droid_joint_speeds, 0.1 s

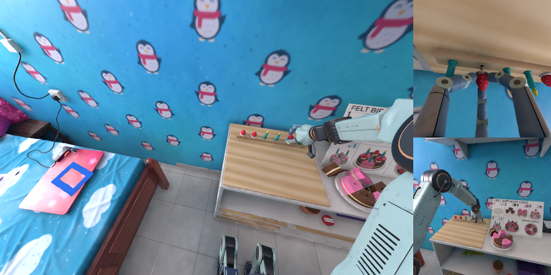R joints 17 25 99 56 25 -138, 601 -106 69, 54 16 -83, 18 94 29, 22, tips 0 -20 146, 16 9 146, -16 9 146. Torso joints 149. Base. Camera 58 226 615, 63 14 -77, 21 -98 0

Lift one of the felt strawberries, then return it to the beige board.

[0.00, 0.04, 0.01, 0.09, -0.02, -0.10, 0.95, 0.000, 0.000, 0.000, 0.000, 0.000, 0.000, 0.000, 0.000, 0.000, 0.000, 0.000, 0.000, 0.00]
